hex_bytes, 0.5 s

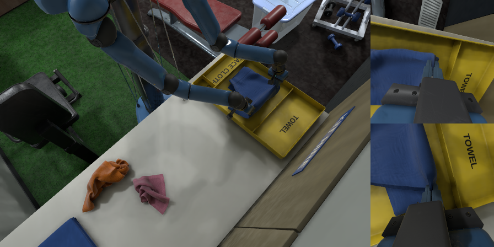R 315 1137 581, 54 82 17, 62 -26 -74, 7. L 484 1135 747, 25 97 -3, 68 -20 -71, 6. Base. Camera 1206, -4 91 41, 100 4 0

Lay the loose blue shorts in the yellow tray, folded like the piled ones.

7608C991A7F381C7FFF377D98E59288507E0807F20800800800
